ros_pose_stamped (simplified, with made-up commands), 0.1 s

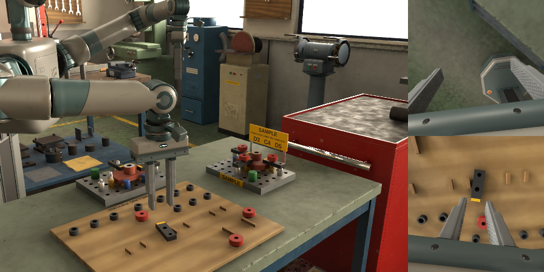R 567 -494 83, 0 0 -100, -87 -49 0, 35. L 556 259 273, 0 0 -100, 0 -100 0, 128. Base. Camera 684 -1390 540, -2 95 -31, 100 2 1
right_pose: {position: {x: 0.5673, y: -0.4941, z: 0.0834}, orientation: {x: -0.864, y: 0.504, z: -0.001, w: 0.002}}
right_gripper: {position: 0.0354}
left_pose: {position: {x: 0.5555, y: 0.2589, z: 0.2731}, orientation: {x: -1.000, y: 0.000, z: 0.001, w: 0.000}}
left_gripper: {position: 0.1280}
base: {forward: 0.0000, left: 0.0000, turn_left: 0.000}

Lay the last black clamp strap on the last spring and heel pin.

right_pose: {position: {x: 0.5674, y: -0.4946, z: 0.0576}, orientation: {x: -0.864, y: 0.504, z: -0.001, w: 0.002}}
left_pose: {position: {x: 0.5556, y: 0.2589, z: 0.2730}, orientation: {x: -1.000, y: 0.000, z: 0.002, w: 0.000}}
base: {forward: 0.0003, left: 0.0000, turn_left: 0.000}
